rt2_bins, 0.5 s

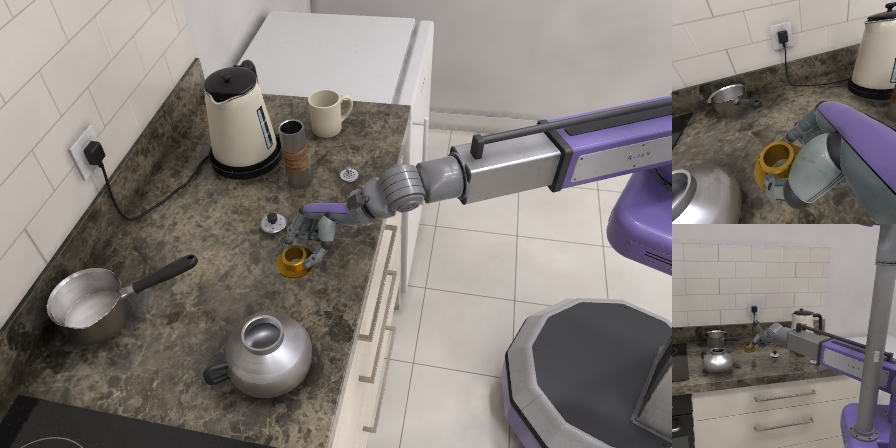R 578 632 124, 13 73 -67, 99 -17 0, 19, tips 15 21 121, 16 77 123, 7 33 70, -8 28 64, -17 31 56. Base. Camera 59 1138 946, 44 -53 -72, -81 -58 -7

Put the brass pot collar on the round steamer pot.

0 113 187 150 127 128 138 244 128 128 128 128 128 128 128 128 128 128 128 128 128 128 128 128 128 128
